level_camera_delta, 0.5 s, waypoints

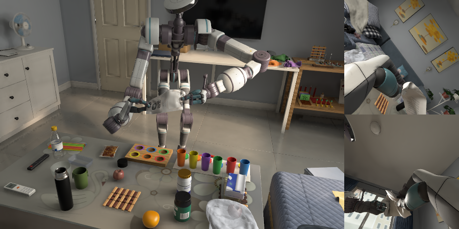R -118 562 1367, 99 -8 -9, -9 -99 -11, 0, tips 21 47 154, 30 62 155, 6 60 154. L 77 511 1348, -94 6 -32, -33 0 95, 0, tips 16 -48 153, 25 -62 154, 8 -56 79. Camera 967, 1 41 91, 100 -3 0

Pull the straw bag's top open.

R488500496504495541501t502518495i498488496m500497498 L495571501500500500500t507486496i502513495m500500500
